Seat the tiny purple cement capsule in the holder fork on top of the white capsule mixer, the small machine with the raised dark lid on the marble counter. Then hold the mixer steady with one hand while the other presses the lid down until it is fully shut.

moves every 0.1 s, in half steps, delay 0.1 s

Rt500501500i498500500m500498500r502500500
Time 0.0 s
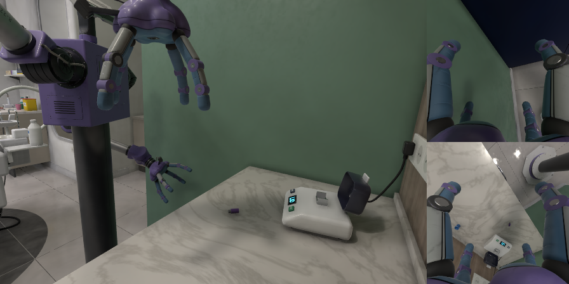C513 R474504362500600500541500591195t500390679i609500679m500609679r391500679 L454626536581554476485479403195t500610679i610500679m500390679r390500679

Rt500506501i491500502m500491502r509500502
Rt500532508i480500505m500480505r520500505
Rt500532508i480500505m500480505r520500505
Rt500532505i480500504m500480504r520500504
Rt500536499i480500502m500480502r520500502
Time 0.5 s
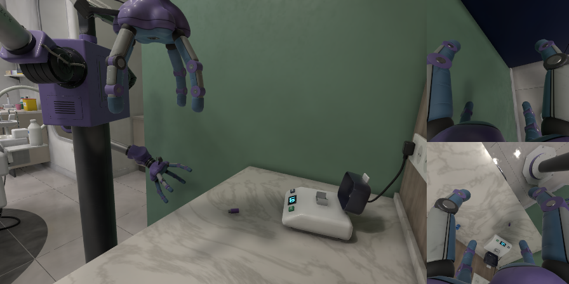C513 R474504362500600500541500591156t500417686i593500683m500593683r407500683 L454626536581554476485479403195t500610679i610500679m500390679r390500679

Rt500538494i479500501m500479501r521500501
Rt500539489i480500500m500480500r520500500
Rt500537484i480500499m500480499r520500499
Rt500530486i480500498m500485498r520500498
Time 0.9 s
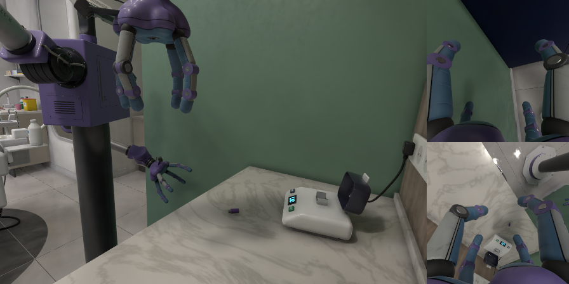C513 R474504362500600500541500591085t500463681i568500685m500568685r432500685 L454626536581554476485479403195t500610679i610500679m500390679r390500679

Rt500523489i482500498m500489498r518500498
Rt500520490i484500498m500492497r516500498
Rt500519489i485500498m500493497r515500498
Rt500518488i486500498m500494497r514500498
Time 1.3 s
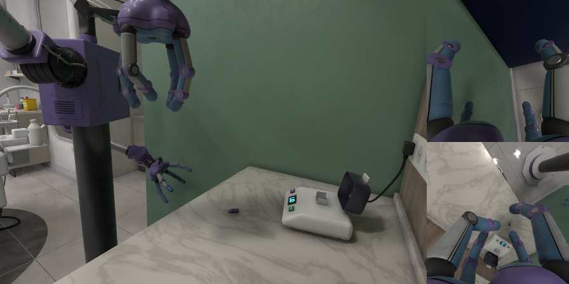C513 R474504362500600500541500591034t500498665i546500683m500552683r454500683 L454626536581554476485479403195t500610679i610500679m500390679r390500679

R502502499t500519479i486500497m500495497r514500497 L500498500
R509508499503500498500t500520477i488500497r512500497 L501492497500502500500
R520516501510500496500t500513483 L501482497501504502500
R533530503516500492500t500507489 L503468493503508501500
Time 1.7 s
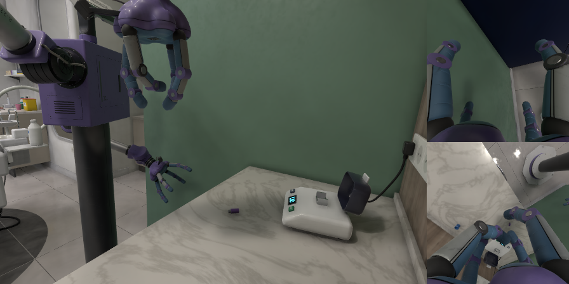C513 R474504362500600501541499591001t500524642i529500680m500545679r471500680 L454626536581554476485479403195t500610679i610500679m500390679r390500679

R544538505522500490500t500502494 L504456491503512501500
R550544508529500486500 L505444485504514502500
R555542512531500482500 L509440485502514503500
R552540514533500481500 L514442481500516504500
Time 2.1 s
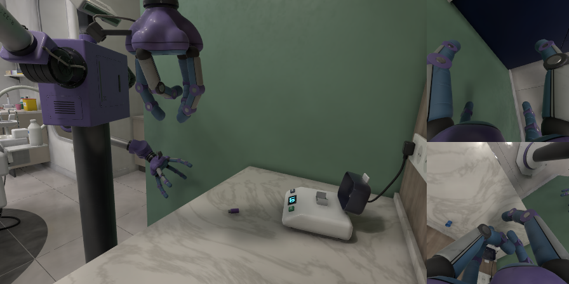C513 R483511364506598516540483590000t500531631i525500679m500544679r475500679 L455617534578556471478481404195t500610679i610500679m500390679r390500679

R550534518533500481500t500500501 L519448481500516504500
R548530519534502478500 L522452479499514506500
R545530519533502477500t500500502 L525454477497514507500
R543530520532504475500 L529456474496514505500
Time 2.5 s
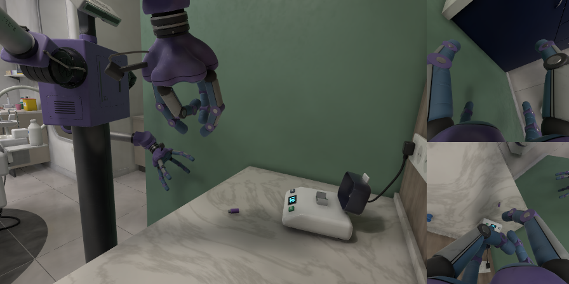C513 R494519368518590539537457583000t500531631i525500679m500544679r475500679 L458606530573558464469481407195t500610679i610500679m500390679r390500679

R543528520532504475500 L533458474495514503500
R542530518530506473500 L535456473493514504500
R542532518528508473500 L538454474493514504500
R542536521527510471500 L538452474495516503500
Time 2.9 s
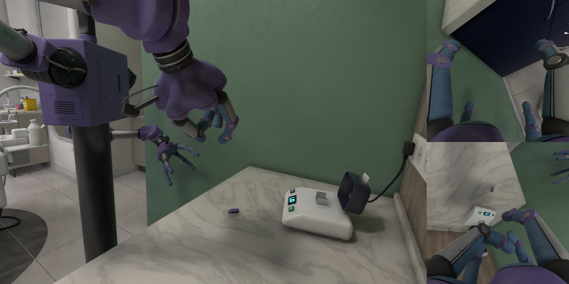C513 R503524373533576556530435570000t500531633i525500679m500544679r475500679 L465597524567559455461477411195t500610679i610500679m500390679r390500679

R541538519525510472500 L539450472496514500500
R540544522524514470500 L540448474494514499500
R536548522520516473500 L537446476494514499500
R532548524519518474500 L532450480497512499500
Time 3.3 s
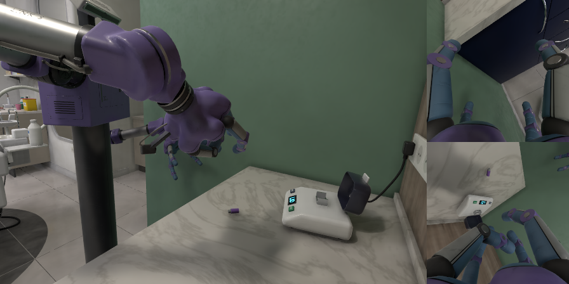C513 R512533378553554565519417553000t500531633i525500679m500544679r475500679 L474585518561558446452473417195t500610679i610500679m500390679r390500679

R528546522514518477500 L530454483497510499500
R523544521513518480500 L526456486496508498500
R517542520508520483500 L523458488498508497500
R510544520506522484500 L521458489498508497500
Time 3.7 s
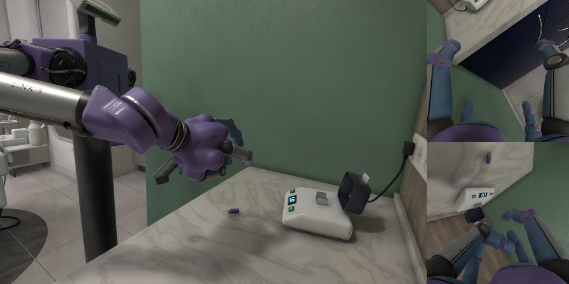C513 R517541381566540564513411543000t500531633i525500679m500544679r475500679 L479576515558557441447472420195t500610679i610500679m500390679r390500679

R507546522505524485500 L523454488498508497500
R505552526505528485500 L526446486500510496500
R501552531503530486500 L526440486500510496500
R496548531500530488500 L526436488498508494500
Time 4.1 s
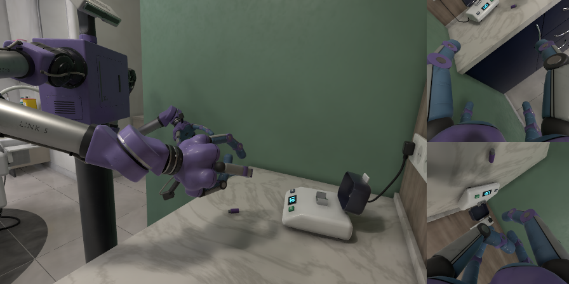C513 R519550385579530553510408537000t500531633i525500679m500544679r475500679 L483567512556555438441473424195t500610679i610500679m500390679r390500679

R491540530497532492500 L525434491500508493500
R485536529497532495500 L524434489500508493500
R481530526496532498500 L522434490500508493500
R478522521494530502500 L519434493500506493500
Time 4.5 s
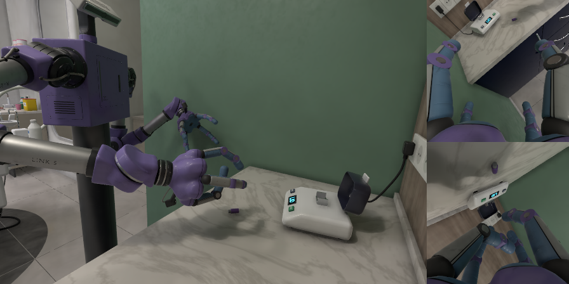C513 R518559391591525534512407536000t500531633i525500679m500544679r475500679 L489553510555552435436476427195t500610679i610500679m500390679r390500679

R476516515493530504500 L517432494499504491500
R474512512493530504500 L517432494499504491500
R472508508494528509500 L516432495499504491500
R473506506493528512500 L514432496499504491500
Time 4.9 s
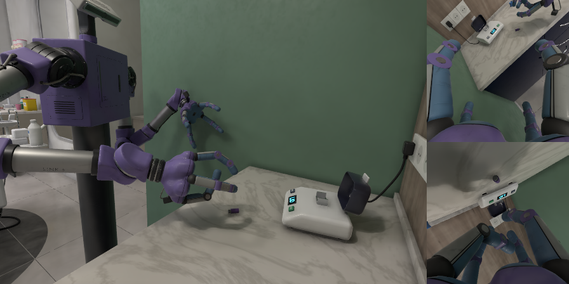C513 R513563393596527510522409536000t500531633i525500679m500544679r475500679 L493537508555549432431481430195t500610679i610500679m500390679r390500679

R475506502494526516500 L512432497497502492500
R477506501495524518500 L511432495497502492500
R482508497497522521500 L510432494495500492500
R486510497499520524500 L510432494495500492500
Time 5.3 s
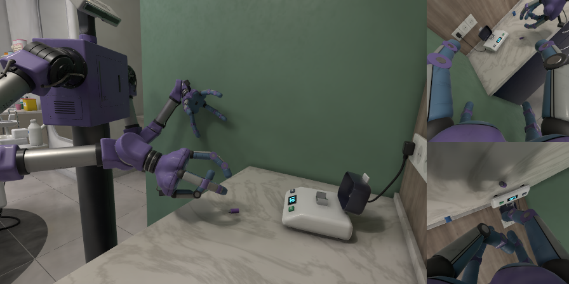C513 R508564393593536493536414535000t500531633i525500679m500544679r475500679 L495524507557545431429483431195t500610679i610500679m500390679r390500679

R494510499501516528500 L508430495495500492500
R503516501505512530500 L508430495493500493500
R513518506508508531500 L507432493491500494500
R522520512512504533500 L506432491490500492500
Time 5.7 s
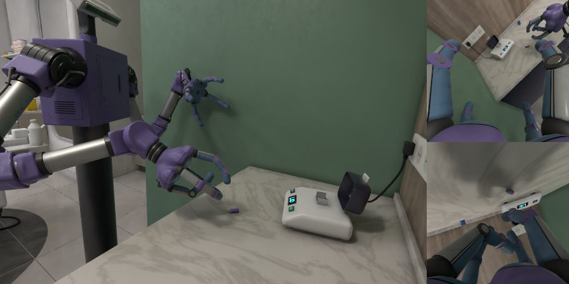C513 R506568393583553483556422529000t500531633i525500679m500544679r475500679 L497510506559539429429485432195t500610679i610500679m500390679r390500679

R530520517514500534500 L506432491490498492500
R535518521516496532500 L505432492490498492500
R537516524516494532500 L506430494490498492500
R538514526514494534500 L507430493490498492500
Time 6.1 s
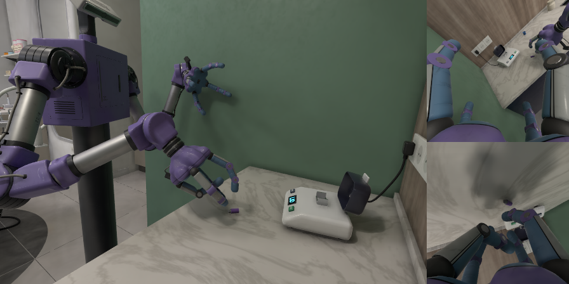C513 R511572396569572489572434523000t500531633i525500679m500544679r475500679 L498495504562531428428484432195t500610679i610500679m500390679r390500679

R537512524512496533500 L509432492490498492500
R533510522509496532500 L510434494491498494500
R525508517505496530500 L512436492492498495500
R518504513501496528500 L512442492492498495500
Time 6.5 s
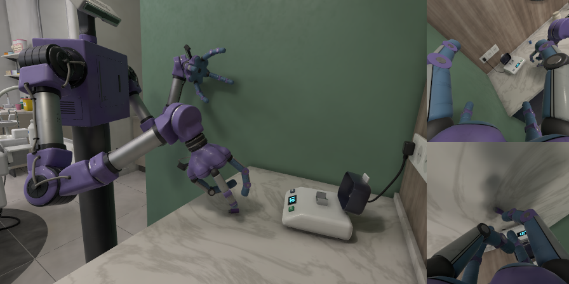C513 R518576402550586499585451520000t500531633i525500679m500544679r475500679 L501481503564524427429483432195t500610679i610500679m500390679r390500679

R513502509500498522500 L510456494
R509502506497500514500 L508472497496500498500
R504502502498500508500 L503482498
R500500500498500504500
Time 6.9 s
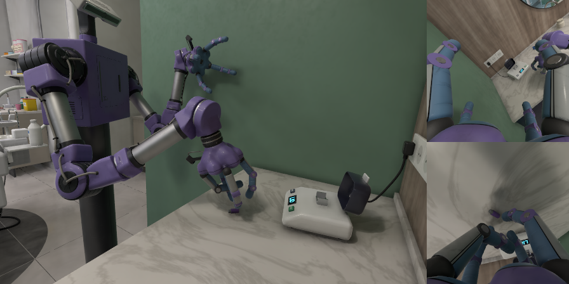C513 R520577404537593500591464522000t500531633i525500679m500544679r475500679 L503471502565520427429482432195t500610679i610500679m500390679r390500679

hold
hold
L500500500
hold
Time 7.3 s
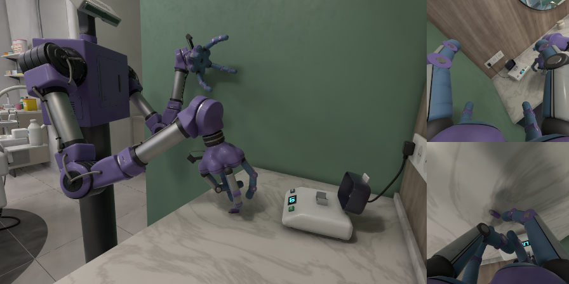C513 R520577404535594499591466523000t500531633i525500679m500544679r475500679 L503470502565519427429482432195t500610679i610500679m500390679r390500679

R500504500
R499508498
R499512498502502499500
R499512498
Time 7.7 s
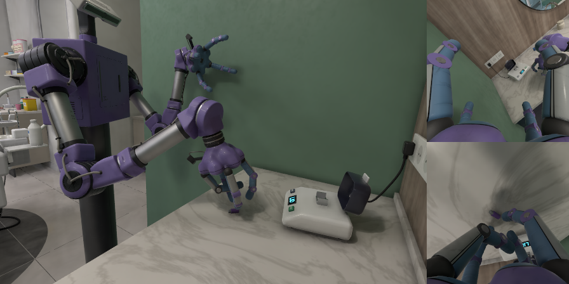C513 R520578404535594499591466523000t500531633i525500679m500544679r475500679 L503470502565519427429482432195t500610679i610500679m500390679r390500679

R499512498
R499512498
R499512498
R500512500
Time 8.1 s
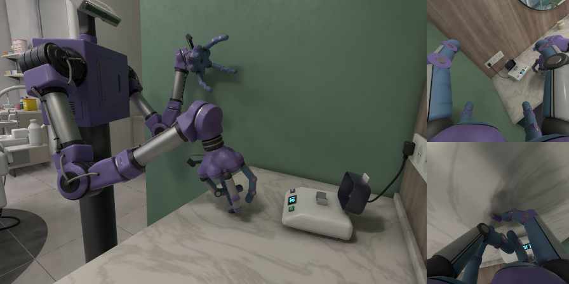C513 R520580403535594499591466522000t500531633i525500679m500544679r475500679 L503470502565519427429482432195t500610679i610500679m500390679r390500679

R501512502
R500512500
R500512500
R500512500
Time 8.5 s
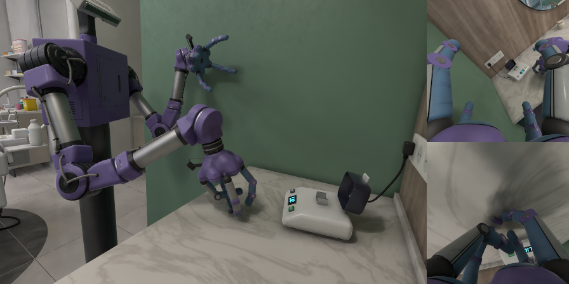C513 R520583403535594499591466522000t500531633i525500679m500544679r475500679 L503470502565519427429482432195t500610679i610500679m500390679r390500679

R500498500
Ri502499502
Ri503498502
Ri501499500
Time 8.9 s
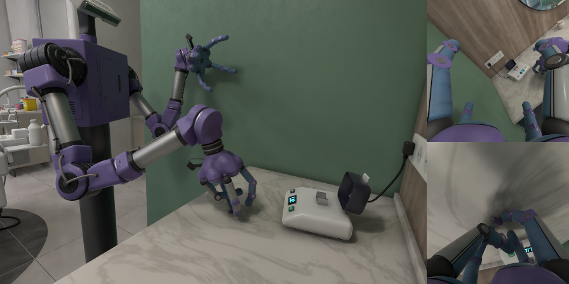C513 R520583403535593499591465522000t500531633i525500679m500544679r475500679 L503470501565519427429482432195t500610679i610500679m500390679r390500679

hold
hold
Ri492500500r508500500
hold
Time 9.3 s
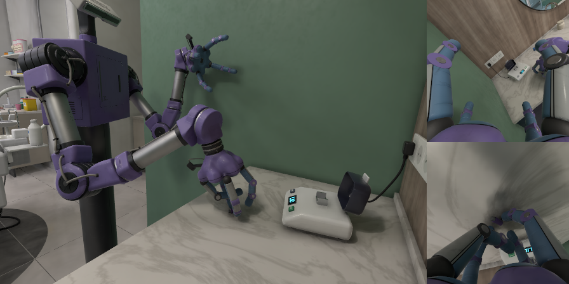C513 R520583403535593499591466522000t500531633i524499679m500544679r476500679 L503470502565519427429482432195t500610679i610500679m500390679r390500679

Ri492501499r508500499
Ri492501499r505500499
Ri495500500r503500500
Ri498500500
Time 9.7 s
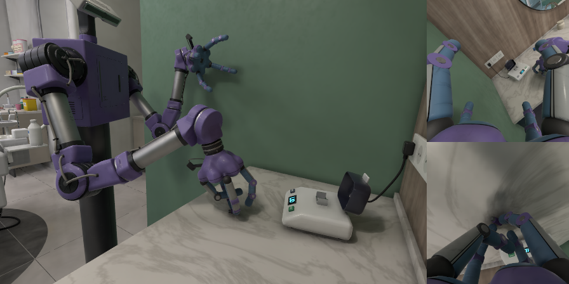C513 R520583403535593499591466522000t500531633i515500679m500544679r484500679 L503470502565519427429482432195t500610679i610500679m500390679r390500679

Rr502500500
Ri500499499r504500499
Rr505500498
Rr505500498
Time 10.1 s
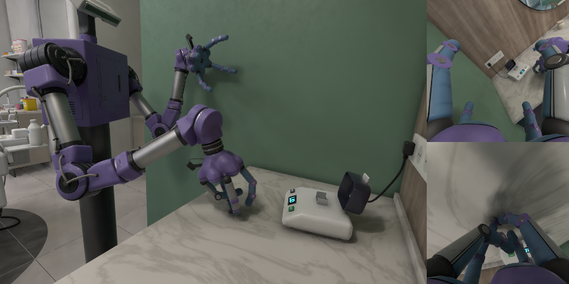C513 R520583403535593499591466522000t500531633i515500679m500544679r485500679 L503470502565519427429482432195t500610679i610500679m500390679r390500679

Ri498499499
Ri496499499
hold
R500498500 L499498498
R500492500 L496494498501500502500
R504484500498498501500 L496486493502500506500
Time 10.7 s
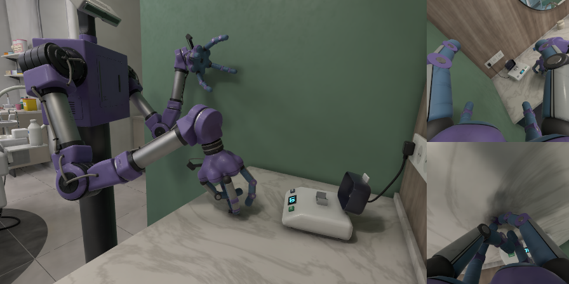C513 R520582404535593499591466522000t500531633i516499680m500544679r486500679 L503470501565519427429482432195t500610679i610500679m500390679r390500679

R511474498498496501500 L498476489503500512500
R526468495497490499500 L511466481505500518500
R542466495496480498500 L529456472505500523500
R559468496495474496500 L548456460506498527500
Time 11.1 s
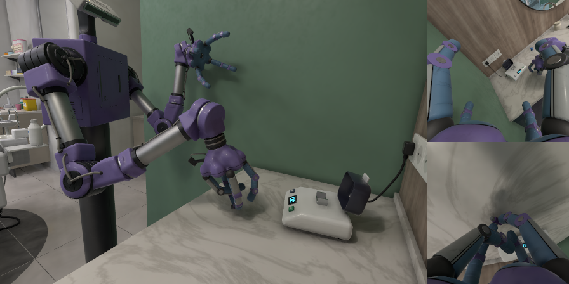C513 R522578403535594499591466525000t500531633i516499680m500544679r486500679 L503466499563526427430477432195t500610679i610500679m500390679r390500679

R569472496494468494500 L564458447506498532500
R573474496495466492500 L569468434507500533500
R575474495492464488500 L572482428505504534500
R577474494492464488500 L566498422503506534500
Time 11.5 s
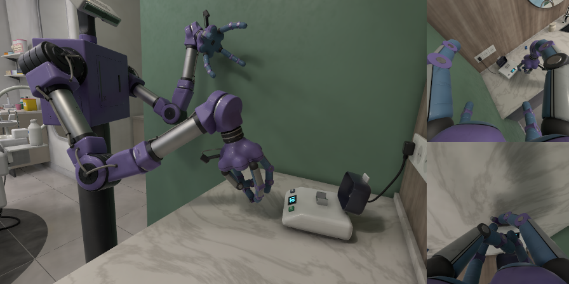C513 R536572403538592504582464546000t500531633i516499680m500544679r486500679 L515458489556542429437465430195t500610679i610500679m500390679r390500679

R578474493492464488500 L560512419501506535500
R580474491494464490500 L554526418499506536500
R581476489492464491500 L549536417497508535500
R581476489493464493500 L545546419494508535500
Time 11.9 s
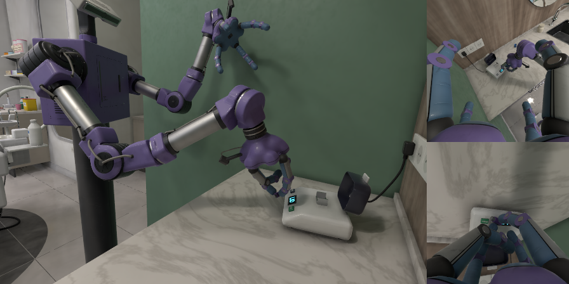C513 R555566401542590511562462569000t500531633i516499680m500544679r486500679 L529461470536558427446449433195t500610679i610500679m500390679r390500679

R577478491493464493500 L541554419491506534500
R573480496493466493500 L538560421489506535500
R570486498491466494500 L537568424487504535500
R562490501491468494500 L535570432484502531500
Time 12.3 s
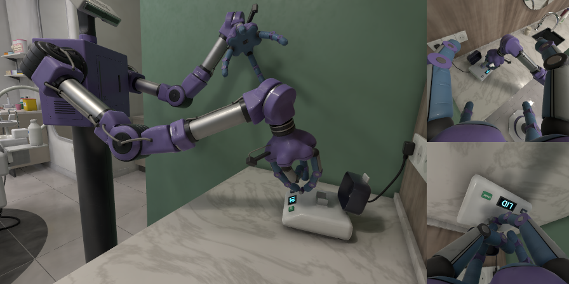C513 R569562400542589518543464583000t500531633i516499680m500544679r486500679 L535471455518561423457435438195t500610679i610500679m500390679r390500679

R550496501491474494500 L531566440484500527500
R537500502494480494500 L523554454487498520500
R523502502494488494500 L517538470489498512500
R513502501495494496500 L511522484492498505500
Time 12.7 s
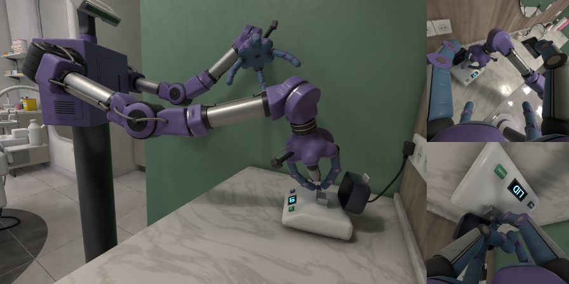C513 R579561401540589522524467591000t500531633i516499680m500544679r486500679 L541483442505557418471422444195t500610679i610500679m500390679r390500679

L504510495497498502500
R502502499499500498500
R499502498 L500502500
hold
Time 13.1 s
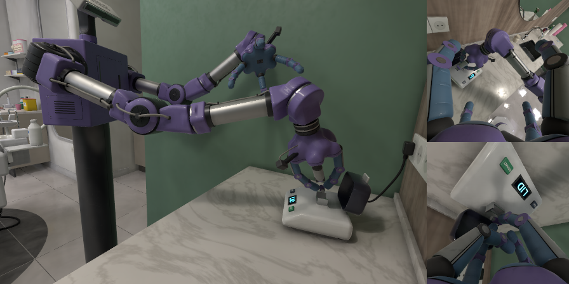C513 R581561401541589521521468593000t500531633i516499680m500544679r486500679 L542486440504554416474420447195t500610679i610500679m500390679r390500679

hold
hold
R502502499500502500500
R503506501502506499500
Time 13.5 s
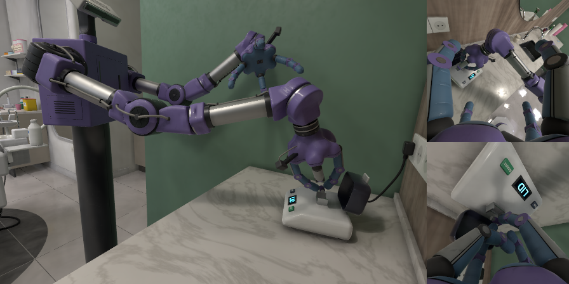C513 R581561401542589521521468593000t500531633i516499680m500544679r486500679 L542486440504554416474420447195t500610679i610500679m500390679r390500679

R504510502502510499500
R504512502502510499500
R504510500500506500500
R502510499
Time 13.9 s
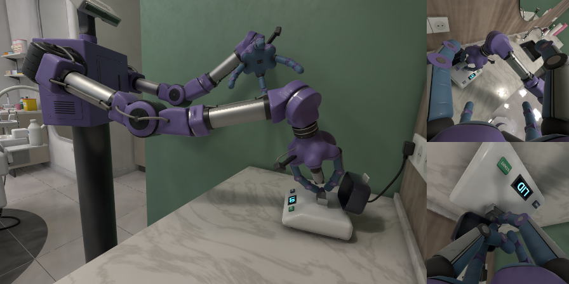C513 R582563401543588519526467591000t500531633i516499680m500544679r486500679 L542486440504554416474420447195t500610679i610500679m500390679r390500679

R500508500
R498510501
R500510500
R500510500
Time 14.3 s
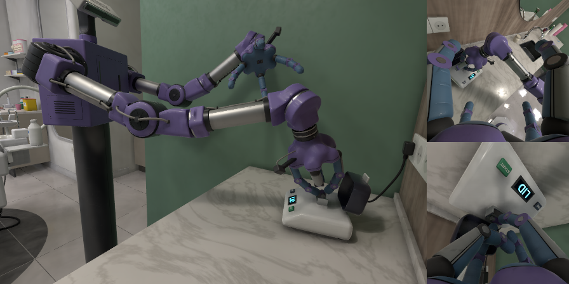C513 R582565401543588519527468591000t500531633i516499680m500544679r486500679 L542486440504554416474420447195t500610679i610500679m500390679r390500679

R500506500
hold
hold
Ri507500500m500513500r492500500
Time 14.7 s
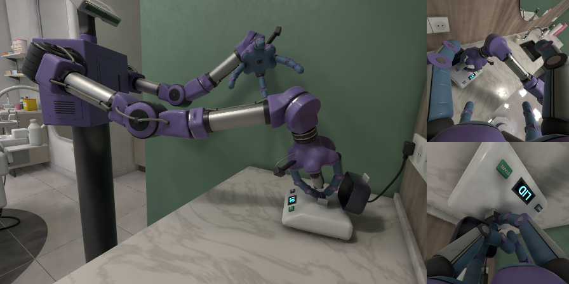C513 R582566401543588519527468591000t500531633i516499680m500544679r486500679 L542486440504554416474420447195t500610679i610500679m500390679r390500679

Ri508500501m500515502r492500501
Ri508500500m500516501r492500500
Rm500515500r494500500
Ri500501499m500514499r498500499
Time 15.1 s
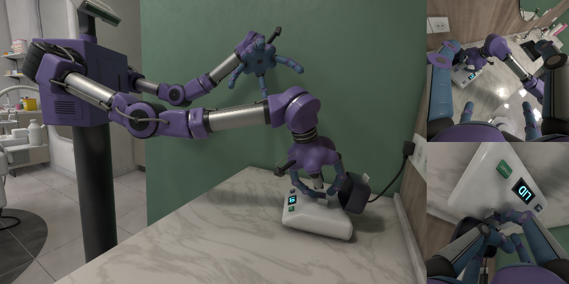C513 R582566401543588519527468591011t500531633i523499680m500562680r478500679 L542486440504554416474420447195t500610679i610500679m500390679r390500679

Rm500513499
Rt500500499r501500500
hold
Rt500500501
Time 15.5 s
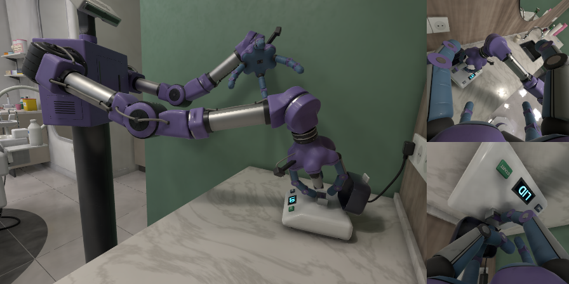C513 R582566401543588519527468591024t500531632i523500679m500574679r477500679 L542486440504554416474420447195t500610679i610500679m500390679r390500679

Rt500500501
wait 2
R500492500 L503508493497500502500
R500484500 L506518484494500506500
R501468494500502500500 L509538470490502514500
R500456486501504502500 L513552461483502518500
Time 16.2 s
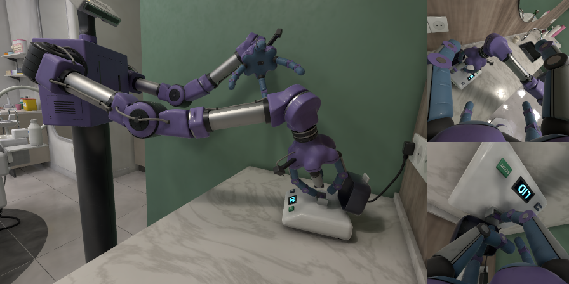C513 R582564401543588519527468591024t500531633i523500679m500575679r478500679 L543488438503553415475418448195t500610679i610500679m500390679r390500679

R502440470502508503500 L518568458479498523500
R505434456500512504500 L522576457476494525500
R511440443498520504500 L526580462473490524500
R516448435497526502500 L530582469473486524500
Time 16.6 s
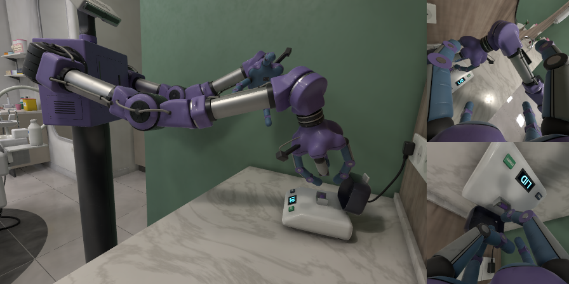C513 R582553395543589517533468589024t500531633i523500679m500575679r478500679 L546500430496540409489409460195t500610679i610500679m500390679r390500679

R520462430493530500500 L535582477475480521500
R521474432491534496500 L541582483477476520500
R523490443490536495500 L543584494479474518500
R523502450490536492500 L546586501479472518500
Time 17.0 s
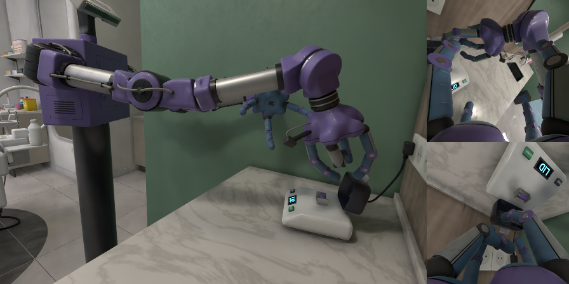C513 R586545381545589504550471581024t500531633i523500679m500575679r478500679 L553516424502523403507403477195t500610679i610500679m500390679r390500679

R524516459491534489500 L543588508480470517500
R523530466492534488500 L540588515481470519500
R523544476494532487500 L537584521482470516500
R520552487497530488500 L537578528482470516500
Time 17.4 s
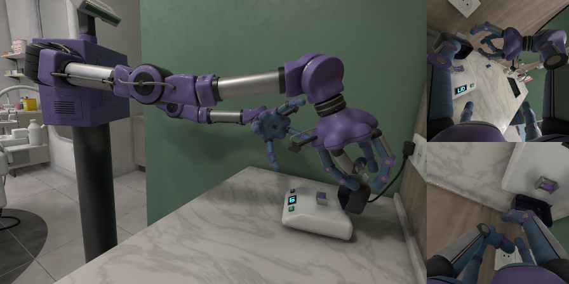C513 R591548371549587488568471568024t500531633i523500679m500575679r478500679 L563534425519511402524403494195t500610679i610500679m500390679r390500679

R514560496498522489500 L534570535481472515500
R508556505497516492500 L532558539483474514500
R500552507497508495500 L527546535487480509500
R494538506 L521532525490486506500
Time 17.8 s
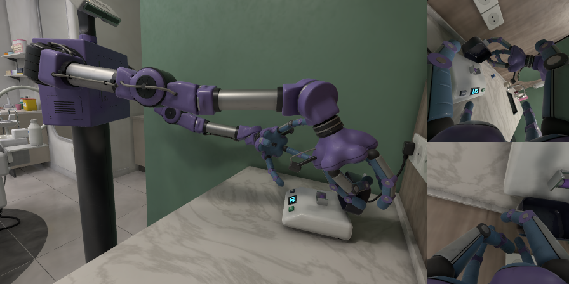C513 R594559369552583479576467556024t500531633i523500679m500575679r478500679 L570548432536501407533406512195t500610679i610500679m500390679r390500679

R493528504 L515518512495492503500
R495518503 L507510503
L506504501
R498504501
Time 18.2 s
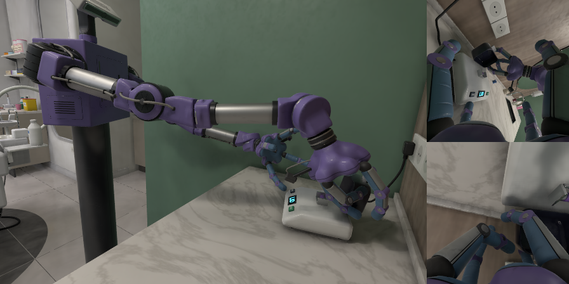C513 R593565370552582477576467556024t500531633i523500679m499575679r478500679 L573552436542498409535408518195t500610679i610500679m500390679r390500679

R498502501500500500500m502500500
Rm504500501
Rm505500501
Rm505499500
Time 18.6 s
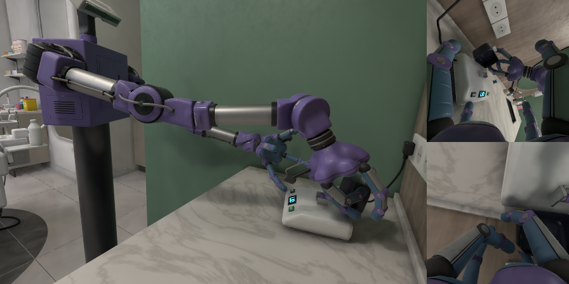C513 R592565370552582477576466555024t500531633i523500679m500575679r478500679 L574552436542498409535408518195t500610679i610500679m500390679r390500679

L500502500
hold
Rm502501499 L502502499
Rm500502499 L502504499
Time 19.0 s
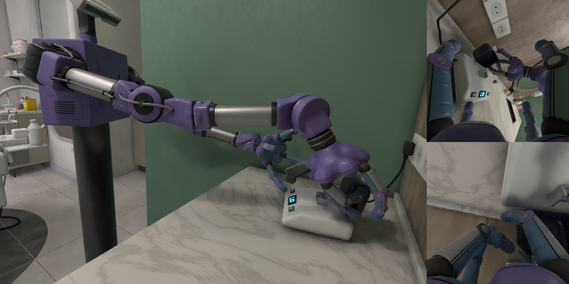C513 R592565370553582478577466555023t500531633i523500679m501573679r478500679 L574553436542498409535408518195t500610679i610500679m500391679r390500679

Rm499503499
Rm498505499
Rm498505500 Lm502498499
Rm500505500 Lm502497499
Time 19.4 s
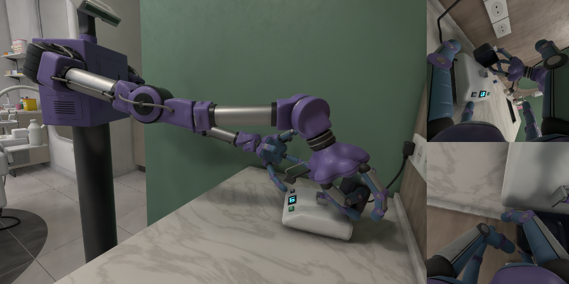C513 R592565370552582478576466555025t500531633i523500679m499575678r478500679 L574553436542498409535408518195t500610679i610500679m499392679r390500679

Rm502503501 Lm503497499
R501500502m504501501
Rm505498501 Lm503496499
Rm506495501
Rm506493500 L500502500
